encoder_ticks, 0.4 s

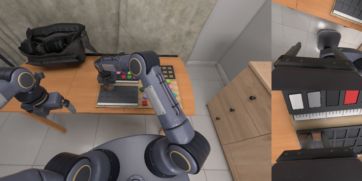R joints -28 72 3 60 -23 60 54, 545 91 39, 0 0 -100, -20 -98 0, 35. L joints -19 -12 -16 122 -25 73 12, 288 278 252, 0 0 -100, 0 -100 0, 110. Torso joints 465. Base. Camera 42 -11 716, 54 -10 -83, -17 -99 0
1729,2867,2079,2728,1784,2734,2663,35,1826,1913,1863,3432,1769,2876,2180,110,465,0,0,2048

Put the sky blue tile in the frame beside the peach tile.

1738,2825,2078,2763,1785,2740,2650,40,1826,1913,1863,3432,1769,2876,2180,110,465,0,0,2048
